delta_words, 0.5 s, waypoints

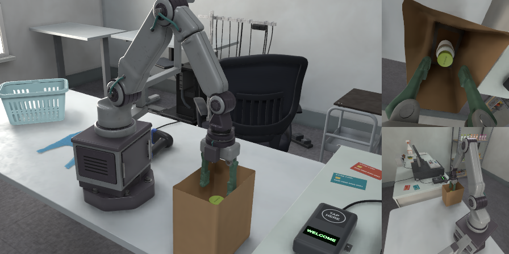R 74 516 834, -1 100 0, 81 1 -58, 62. Camera 699, 1 40 92, 100 -1 0

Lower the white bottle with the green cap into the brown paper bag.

R right 1 up 108 tipaway 0 open 38
